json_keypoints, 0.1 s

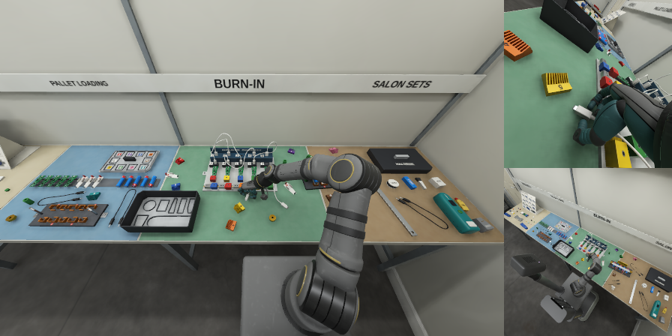R 459 180 2, -8 4 -100, 38 92 0, 14, tips 14 21 90, 14 58 92, 5 37 62. Base. Head 0 48. Camera 19 159 699, 67 0 -74, 0 -100 0
{"arm": {"points": [468.7, 175.9, 121.2, 452.2, 164.4, 1.7, 465.1, 195.8, 1.8], "thumb": [14.3, 20.8, 90.4], "index": [14.4, 57.8, 91.7], "middle": [5.4, 36.8, 62.5]}, "base": [0.0, 0.0, 0.000], "head": [0.000, 0.839]}

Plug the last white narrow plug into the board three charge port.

{"arm": {"points": [468.8, 175.7, 121.6, 452.2, 164.1, 2.1, 465.2, 195.7, 2.1], "thumb": [14.4, 20.9, 90.4], "index": [14.4, 58.0, 91.7], "middle": [5.4, 36.8, 62.6]}, "base": [0.0, -0.1, 0.000]}
